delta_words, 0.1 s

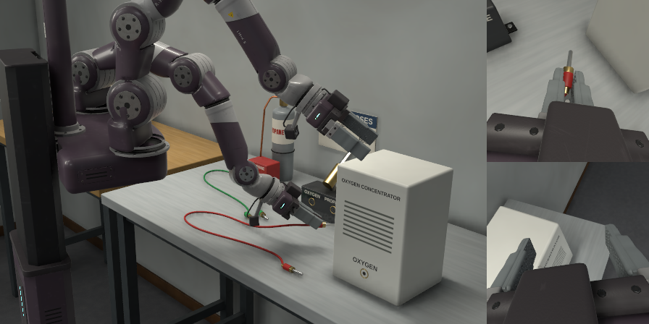R 241 374 1210, 78 57 -27, -33 1 -94, 94. L 181 663 1486, 81 58 2, 1 2 -100, 13. Base. Camera 742, 0 32 95, 100 0 0

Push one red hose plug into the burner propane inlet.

R right 0 tipaway 0 L right 12 up 5 away 28 tipaway 1 ccw 15 close 13 B500500500
